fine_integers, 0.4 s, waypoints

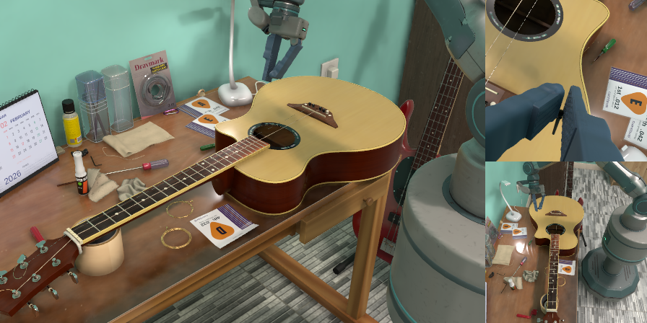R 646 -48 152, -18 45 -87, 97 25 -7, 5. Camera -293 861 786, 62 -55 -56, -66 -76 1
64589,-4805,15245,-16637,-21032,-3494,474

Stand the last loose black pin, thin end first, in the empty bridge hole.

61262,-6079,15697,-16997,-16504,-7470,215
